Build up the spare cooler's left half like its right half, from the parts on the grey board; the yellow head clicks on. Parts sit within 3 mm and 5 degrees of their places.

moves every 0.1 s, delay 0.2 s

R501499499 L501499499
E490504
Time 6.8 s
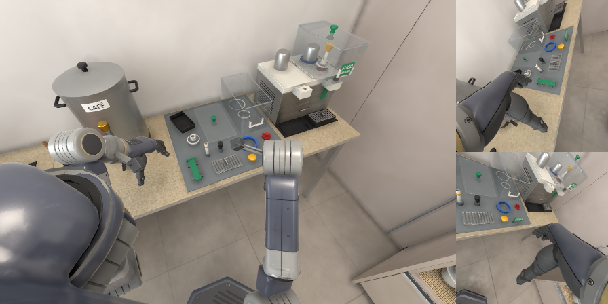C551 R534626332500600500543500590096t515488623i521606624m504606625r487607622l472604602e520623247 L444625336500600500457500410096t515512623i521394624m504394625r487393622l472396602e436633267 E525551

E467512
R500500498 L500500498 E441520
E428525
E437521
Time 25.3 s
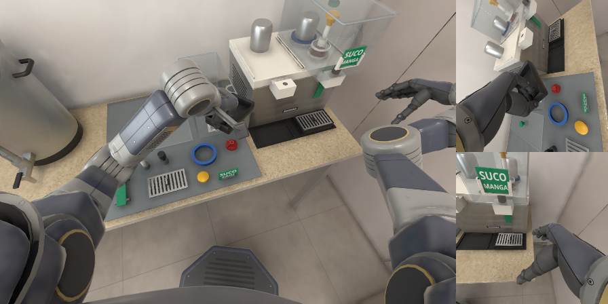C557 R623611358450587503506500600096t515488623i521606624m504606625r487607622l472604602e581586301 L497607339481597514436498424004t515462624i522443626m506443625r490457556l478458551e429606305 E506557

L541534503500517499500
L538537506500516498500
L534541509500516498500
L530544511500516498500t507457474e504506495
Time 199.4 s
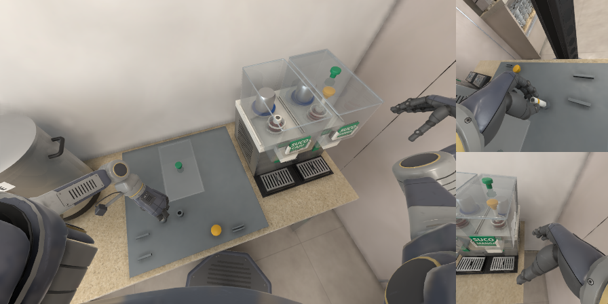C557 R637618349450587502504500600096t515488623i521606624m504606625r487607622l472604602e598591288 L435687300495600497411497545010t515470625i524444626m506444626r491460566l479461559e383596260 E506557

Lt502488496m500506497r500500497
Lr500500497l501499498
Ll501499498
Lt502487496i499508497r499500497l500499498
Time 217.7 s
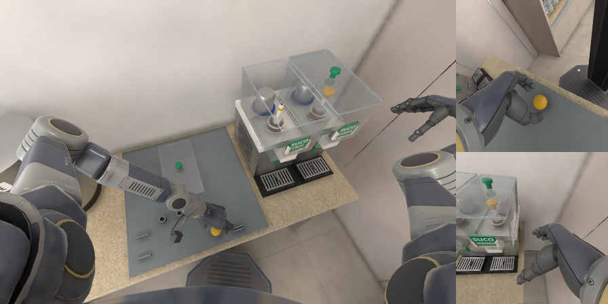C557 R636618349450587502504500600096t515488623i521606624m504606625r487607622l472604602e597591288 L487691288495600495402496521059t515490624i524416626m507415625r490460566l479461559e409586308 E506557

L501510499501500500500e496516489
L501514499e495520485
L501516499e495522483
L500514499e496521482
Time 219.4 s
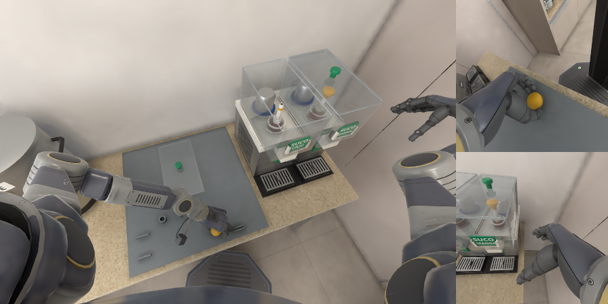C557 R636618349450587502504500600096t515488623i521606624m504606625r487607622l472604602e597591288 L488701288495600496402496521044t515483625i524423626m507423625r490460566l479461559e406600297 E506557

Lt500496500i500507500m500505500
Lt500501500i499502499m500505500
Lt501491498i499506498m500503499
Lt503473493i498513496m499510496r500500498l500500498
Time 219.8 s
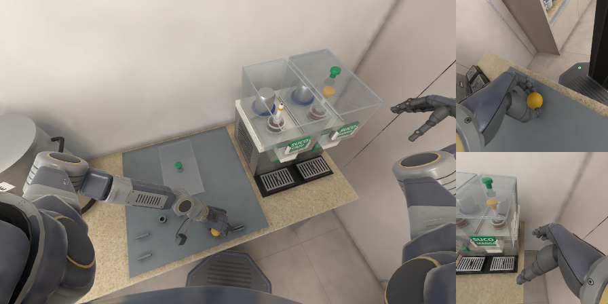C557 R636618349450587502504500600096t515488623i521606624m504606625r487607622l472604602e597591288 L488701288495600496402496521035t515480625i524430626m507429625r490460566l479461559e406600297 E506557

Lt505458484i498520494m499517493r500500497
Lt505456481i497523492m499519491r500500497l501500497
Lt505456481i496525491m499520491r500500497
Lm499521491r500500497l501499498
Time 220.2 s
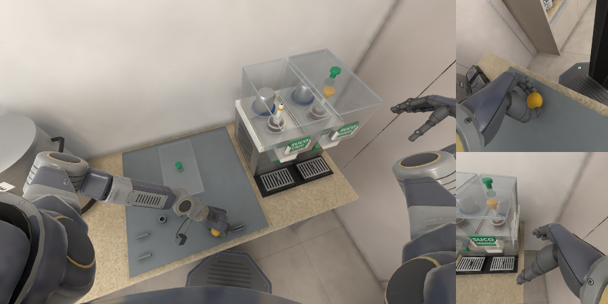C557 R636618349450587502504500600096t515488623i521606624m504606625r487607622l472604602e597591288 L488701288495600496402496521032t515478624i524431625m506430625r490460564l479461558e406600297 E506557

Lr500500497l500500498
Lr500500497l500500498
hold
L499499499t505457481r500499497l500499498
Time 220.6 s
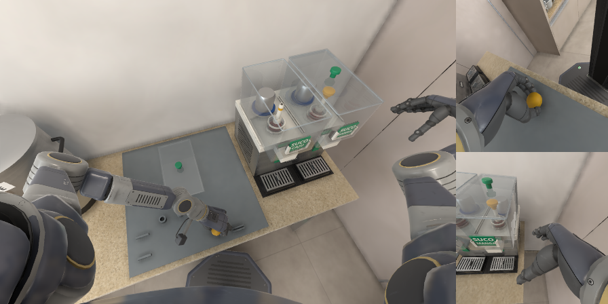C557 R636618349450587502504500600096t515488623i521606624m504606625r487607622l472604602e597591288 L488701288495600496402496521031t515477624i523431625m505431625r490460561l479460555e406600297 E506557

L499494499
L500487500500499500500e493498495
L502474503500495500500t504457481r499499499l500499498e485496489
L504462506500490500500e482493488
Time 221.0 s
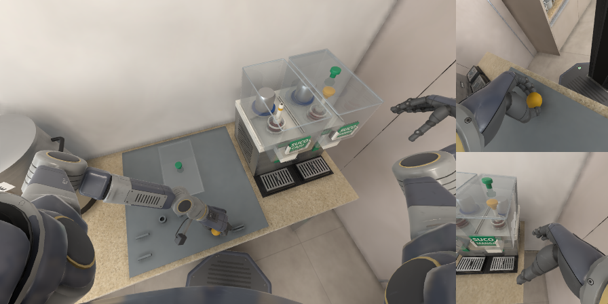C557 R636618349450587502504500600096t515488623i521606624m504606625r487607622l472604602e597591288 L488699288495600496402496521031t515477624i523431625m505431625r490459557l479459553e406599297 E506557

L506453509500486500500e481493485
L509449512500484500500r500499499
L510447516500482500500
L511448517500482500500
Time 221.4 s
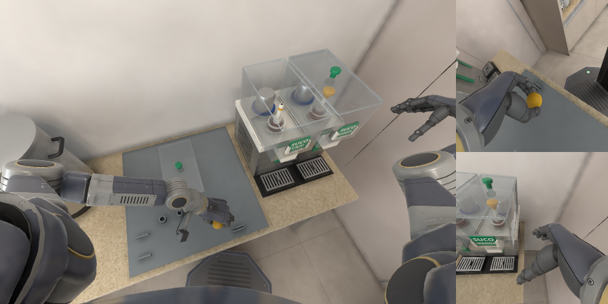C557 R637618349450587502504500600096t515488623i521606624m504606625r487607622l472604602e597591288 L491682292496600495400496504031t514477624i523431625m505430625r490458557l478458551e398597291 E506557

L512449517500482500500
L512449518500482500500
L513449519500482500500
L514450519500483500500
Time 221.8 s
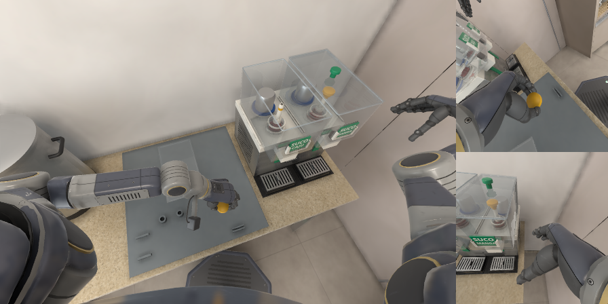C557 R637618349450587502504500600096t515488623i521606624m504606625r487607622l472604602e597591288 L496659300498600495403497477031t514477624i523431625m505430625r490458556l478458551e395599285 E506557

L514451520500483500500
L515452522500482500500e526496532
L515452523500482500500e529489538
L516453525500482500500e532483539
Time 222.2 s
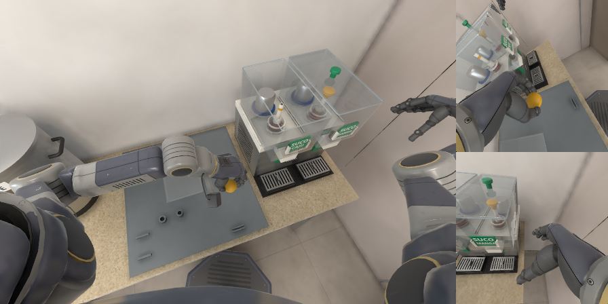C557 R637618349450587502504500600096t515488623i521606624m504606625r487607622l472604602e597591288 L502637309499600494412496452031t514477624i523431625m505430625r490458556l478458551e402602291 E506557

L517454526500482500500e534477538
L519455527500482500500e535471537
L520458529500483500500e534468533
L521460531501483500500e533462529
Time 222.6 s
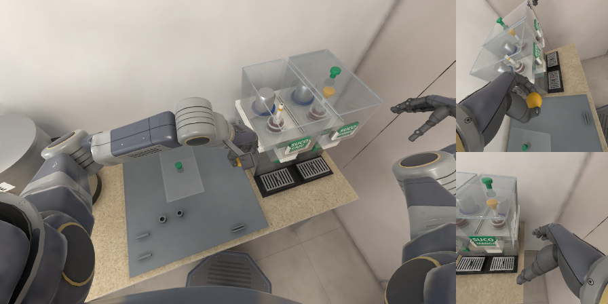C557 R636618349450587502504500600096t515488623i521606624m504606625r487607622l472604602e597591288 L510617320501600494429496430031t514477624i523431625m505430625r490458556l478458551e416595307 E506557

L522462533501482499500e534464523
L523466535501482499500e536469517
L525473538500483500500e538472513
L527479541500483500500
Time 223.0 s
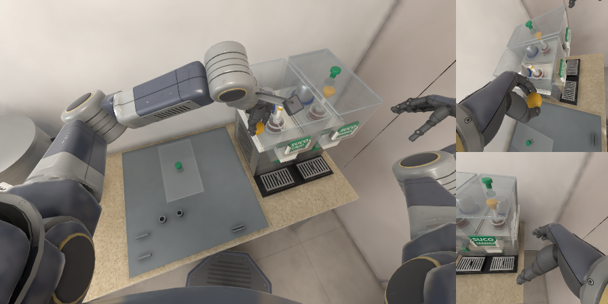C557 R636618349450587502504500600096t515488623i521606624m504606625r487607622l472604602e597591288 L521599335503600494450496414031t514477624i523431625m505430625r490458556l478458551e431579320 E506557

L528488542501482499500
L528498543501482499500
L526511542501482500500
L524523538501483500500
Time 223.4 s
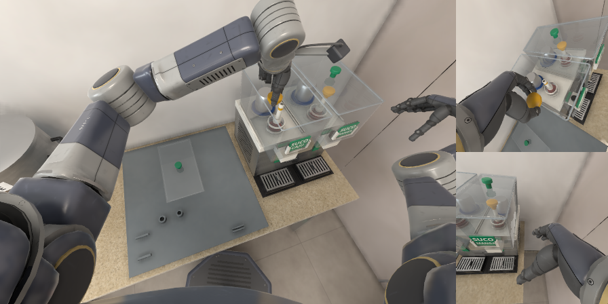C557 R636618349450587502504500600096t515488623i521606624m504606625r487607622l472604602e597591288 L533592353504600494475496403031t514477624i523431625m505430625r490458556l478458551e448568324 E506557

L518531529502486500500
L511535520502489500500
L505529511501493500500
L500519504501497500500
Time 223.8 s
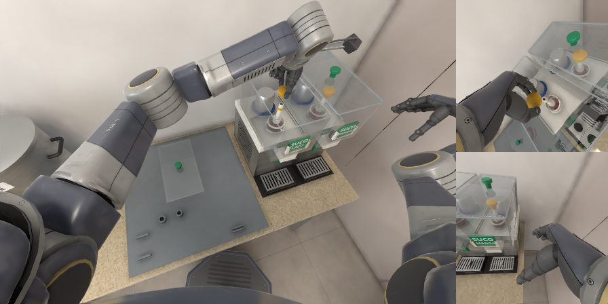C557 R636618349450587502504500600096t515488623i521606624m504606625r487607622l472604602e596591288 L544602368505600496498496400031t514477624i523431625m505430625r490458556l478458551e465568321 E506557

L498509500501499500500
Lt504457482i498525492r500499500
hold
L499500498
